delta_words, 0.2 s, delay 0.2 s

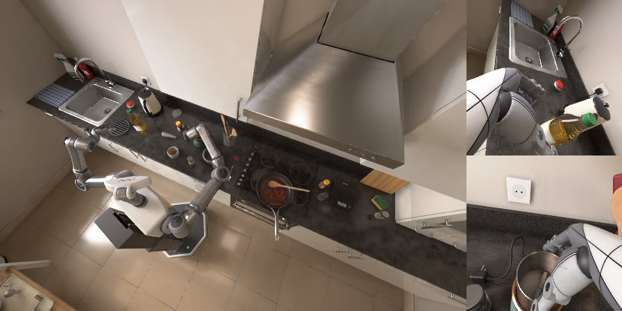R -259 1176 828, -33 91 26, 63 1 78, 104, tips 9 -11 132, 25 111 135, 6 112 135, -11 114 131. L -858 1039 759, 56 37 74, 83 -32 -46, 104, tips 9 10 133, 25 -112 135, 6 -113 135, -11 -113 131. Base. Camera 1338, 2 89 46, 100 -2 0

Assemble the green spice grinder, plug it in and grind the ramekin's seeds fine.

R left 14 up 43 near 9 tipaway 1 ccw 1 tipright 1t500501501i500501499m500500500r500499500 L right 0 B500500500
